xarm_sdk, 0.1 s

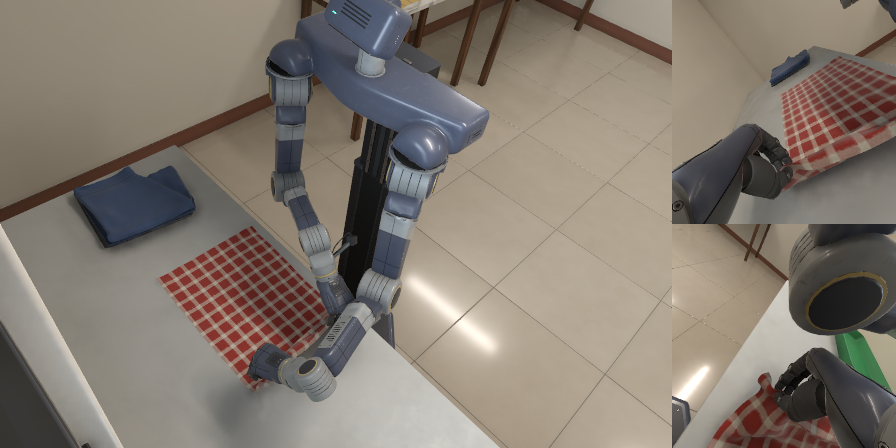R 254 214 91, 0 1 -100, 11 99 1, 0, tips 15 42 123, 21 55 125, 4 53 124, -13 49 122, -28 52 109. L 487 212 93, -3 -18 -98, -14 97 -17, 0, tips 15 -43 122, 21 -56 125, 4 -55 124, -13 -52 122, -28 -55 109. Base. Camera 873 679 1293, -51 -44 -74, -72 69 10
right.set_servo_cartesian([254.3, 214.5, 91.2, 179.2, 0.0, 174.0])
right.set_gripper_position(0)
right.move_thumb(15.3, 41.6, 122.9)
right.move_index(20.7, 54.6, 125.5)
right.move_middle(4.4, 52.9, 123.9)
right.move_ring(-12.7, 49.4, 121.9)
right.move_little(-27.6, 51.5, 109.2)
left.set_servo_cartesian([486.9, 212.4, 92.8, -170.2, -2.9, -172.0])
left.set_gripper_position(0)
left.move_thumb(15.2, -42.9, 121.9)
left.move_index(20.6, -56.2, 124.6)
left.move_middle(4.2, -55.2, 123.9)
left.move_ring(-12.7, -52.0, 121.7)
left.move_little(-28.0, -54.6, 109.1)
base.move(0.0, 0.0, 0.0)

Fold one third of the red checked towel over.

right.set_servo_cartesian([254.2, 198.4, 104.7, 177.2, -0.1, 174.0])
right.move_thumb(16.4, 54.0, 117.8)
right.move_index(19.8, 45.9, 121.3)
right.move_middle(4.7, 50.1, 122.7)
right.move_ring(-12.7, 49.3, 121.9)
right.move_little(-27.4, 52.1, 109.2)
left.set_servo_cartesian([486.8, 196.0, 106.0, -170.6, -3.0, -172.0])
left.move_thumb(16.6, -52.6, 118.0)
left.move_index(20.1, -48.1, 121.6)
left.move_middle(4.3, -53.6, 123.1)
left.move_ring(-12.7, -51.9, 121.7)
left.move_little(-28.0, -54.5, 109.1)
base.move(0.1, 0.0, 0.0)
